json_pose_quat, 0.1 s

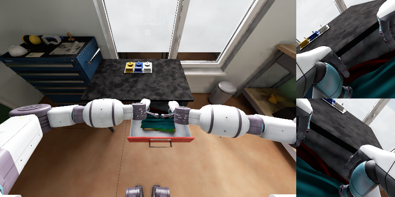R 582 -172 744, 8 -1 -100, 99 -10 8, 28, tips 21 34 153, 30 82 154, 6 82 154. L 596 14 748, 6 -1 -100, -99 11 -6, 27, tips 21 -34 153, 30 -82 155, 6 -82 154. Base. Head 0 52. Camera 199 0 1418, 62 0 -79, 0 -100 0
{"right": {"position": [0.582, -0.172, 0.744], "rotation": [0.030, 0.741, 0.670, 0.024], "gripper": 0.028, "thumb": [0.021, 0.034, 0.153], "index": [0.030, 0.082, 0.154], "middle": [0.006, 0.082, 0.154]}, "left": {"position": [0.596, 0.014, 0.748], "rotation": [0.021, -0.667, 0.745, -0.023], "gripper": 0.027, "thumb": [0.021, -0.034, 0.153], "index": [0.030, -0.082, 0.155], "middle": [0.006, -0.082, 0.154]}, "base": [0.000, 0.000, 0.000], "head": [0.000, 0.907]}

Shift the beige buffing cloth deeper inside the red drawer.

{"right": {"position": [0.580, -0.170, 0.758], "rotation": [0.038, 0.741, 0.670, 0.032], "thumb": [0.022, 0.034, 0.153]}, "left": {"position": [0.593, 0.017, 0.771], "rotation": [0.026, -0.668, 0.743, -0.028], "gripper": 0.028, "thumb": [0.022, -0.034, 0.153], "middle": [0.006, -0.083, 0.154]}}
